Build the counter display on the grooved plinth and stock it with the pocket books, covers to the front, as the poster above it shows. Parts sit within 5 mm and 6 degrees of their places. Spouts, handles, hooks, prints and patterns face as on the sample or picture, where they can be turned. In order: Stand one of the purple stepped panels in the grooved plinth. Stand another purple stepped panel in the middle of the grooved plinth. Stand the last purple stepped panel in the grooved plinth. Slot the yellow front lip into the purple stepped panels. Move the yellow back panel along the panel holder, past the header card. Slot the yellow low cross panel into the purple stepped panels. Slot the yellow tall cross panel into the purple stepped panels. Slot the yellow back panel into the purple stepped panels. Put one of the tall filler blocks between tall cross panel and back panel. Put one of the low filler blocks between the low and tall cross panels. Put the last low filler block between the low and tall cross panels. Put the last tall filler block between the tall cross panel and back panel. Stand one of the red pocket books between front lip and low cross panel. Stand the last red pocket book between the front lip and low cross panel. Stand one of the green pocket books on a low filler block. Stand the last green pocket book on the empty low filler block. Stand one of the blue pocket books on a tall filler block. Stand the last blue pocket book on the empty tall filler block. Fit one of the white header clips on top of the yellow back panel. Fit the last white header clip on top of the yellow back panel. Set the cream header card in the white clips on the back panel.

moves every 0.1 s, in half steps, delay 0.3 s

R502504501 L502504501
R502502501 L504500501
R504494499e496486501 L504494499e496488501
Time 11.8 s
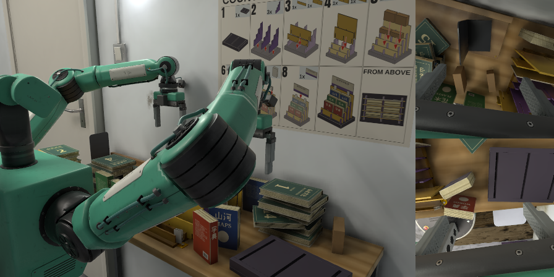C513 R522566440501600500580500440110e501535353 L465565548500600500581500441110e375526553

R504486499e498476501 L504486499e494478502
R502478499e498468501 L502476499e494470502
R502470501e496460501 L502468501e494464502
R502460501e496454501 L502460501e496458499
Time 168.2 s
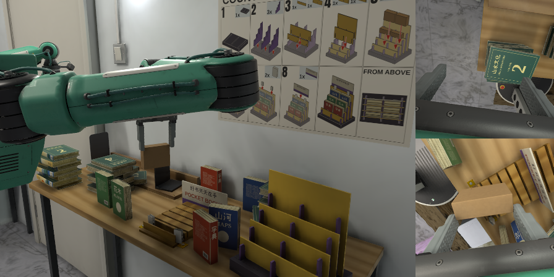C513 R464565485500600500588500547081e510513407 L340551600500600500573500431110e256517568

R575496432499542498500
R578494435499542498500
R580494435498542501500
R582496436498542501500
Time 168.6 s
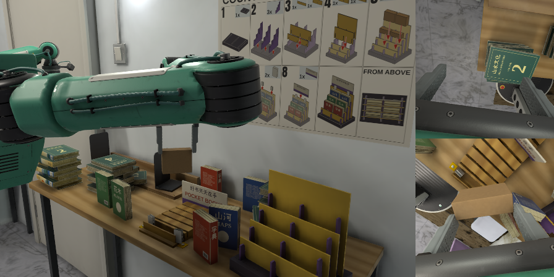C513 R483563467500600500599500512081e506515377 L340551600500600500573500431110e256517568

R583496440499540498500
R584496442499540498500e473502447
R586494443499542498500
R587494445499542498500
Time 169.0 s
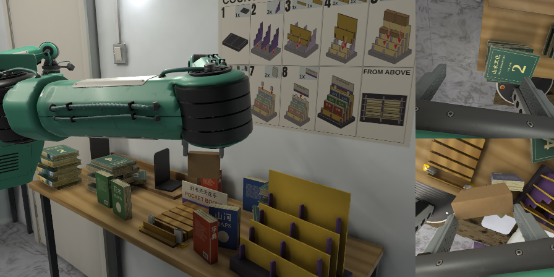C513 R499562455499600500599501484081e502518364 L340551600500600500573500431110e256517568

R587496447499540498500
R590496449499540498500
R590496450498540499500
R585500454498540501500
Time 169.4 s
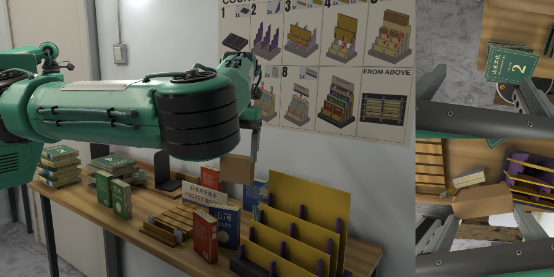C513 R519560443499600500589501454081e496519354 L340551600500600500573500431110e256517568

R559520467500528500500
R535538482499516498500
R514530492
hold
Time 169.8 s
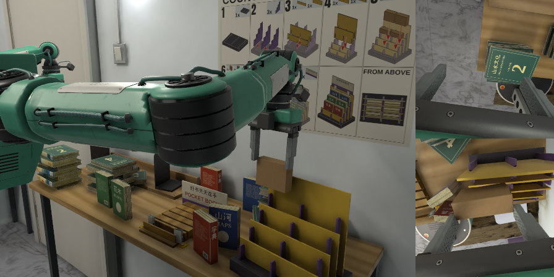C513 R538560433499600500571501429081e495520351 L340551600500600500573500431110e256517568

R498502499
hold
hold
hold
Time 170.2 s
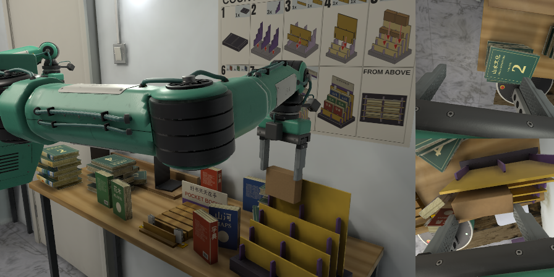C513 R541565431500600500568500426081e494521351 L340551600500600500573500431110e256517568

R498500501
R496500501
hold
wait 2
R502506501501502498500
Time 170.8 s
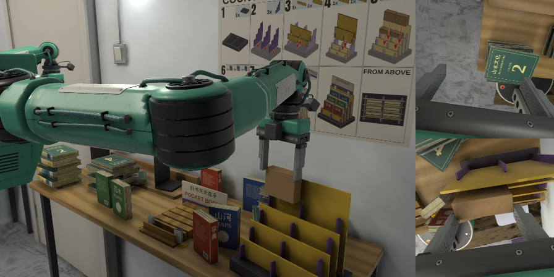C513 R541565432500600500568500427081e495521351 L340551600500600500573500431110e256517568

R507512504503502495500
R505516503
R500516500
R499512498
R499508498
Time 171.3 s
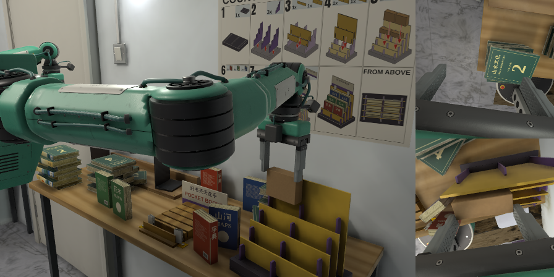C513 R542567433501600501567500426081e495521351 L340551600500600500573500431110e256517568

hold
R498502499
hold
hold
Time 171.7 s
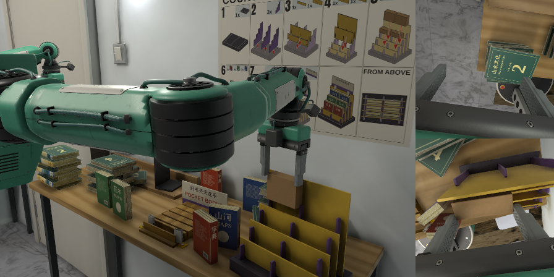C513 R542569433502600501567500426081e494522351 L340551600500600500573500431110e256517568

R500510500
R502520501
R502522501
R502520499
R499516498
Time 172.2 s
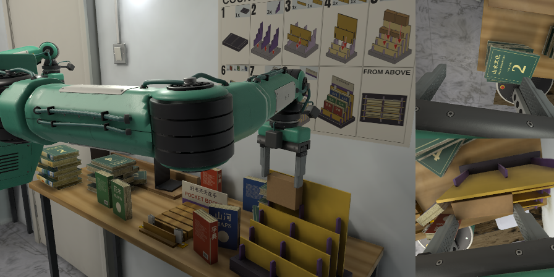C513 R542570433501600501567500426081e495522351 L340551600500600500573500431110e256517568

R498512499
hold
R499502498
hold
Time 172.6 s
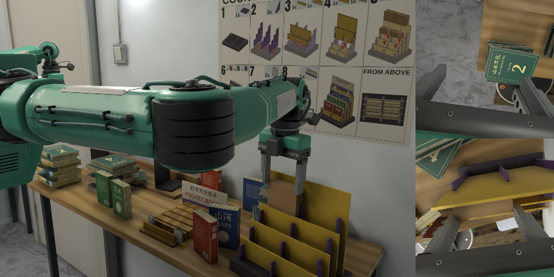C513 R542574433501600501567500426081e495523351 L340551600500600500573500431110e256517568

hold
R498510499
R498522499
R498534499
R499540498
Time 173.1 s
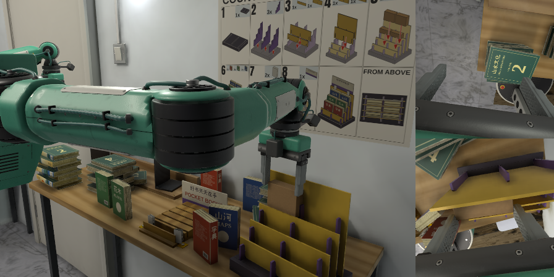C513 R543575433502600501567500426081e495523351 L340551600500600500573500431110e256517568

R498540499
R498534501
R498524499
R499514498
